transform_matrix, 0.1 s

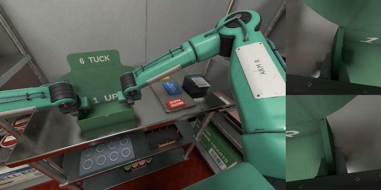R 598 -96 19, 43 -1 -90, -2 -100 0, 10. L 603 144 27, 47 -1 -88, -2 -100 0, 10. Base. Head -18 40. Camera 128 -26 469, 73 -24 -64, -31 -95 0
right matrix: 0.903 -0.022 0.429 0.598 -0.020 -1.000 -0.008 -0.096 0.430 -0.001 -0.903 0.019; gripper: 0.010
left matrix: 0.885 -0.017 0.466 0.603 -0.015 -1.000 -0.006 0.144 0.466 -0.002 -0.885 0.027; gripper: 0.010
base: 0.000 0.000 0.000
head: -0.313 0.698

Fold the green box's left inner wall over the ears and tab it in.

right matrix: 0.890 -0.013 0.456 0.601 -0.016 -1.000 0.001 -0.096 0.456 -0.008 -0.890 -0.003; gripper: 0.008
left matrix: 0.891 -0.026 0.453 0.605 -0.022 -1.000 -0.014 0.143 0.453 0.003 -0.892 0.012; gripper: 0.009
